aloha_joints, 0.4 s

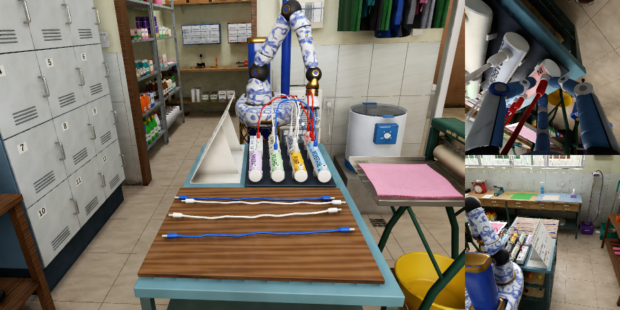R joints -67 25 -16 134 -43 19 -6, 341 237 893, 34 -9 -94, -15 98 -15, 26, tips 0 -21 146, 18 10 146, -17 11 146. Torso joints 563. Base. Camera 1814 15 1345, -92 -9 -37, -8 100 -4
[-1.175, 0.435, -0.274, 2.342, -0.754, 0.326, -0.106, 0.18, 0.000, -0.021, 0.146, 0.018, 0.010, 0.146, -0.017, 0.011, 0.146, 0.563, 0.000, 0.000, 0.000]

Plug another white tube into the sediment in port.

[-1.170, 0.303, -0.202, 2.355, -0.676, 0.460, -0.163, 0.18, 0.000, -0.022, 0.146, 0.019, 0.011, 0.146, -0.018, 0.011, 0.146, 0.563, 0.000, 0.000, 0.000]
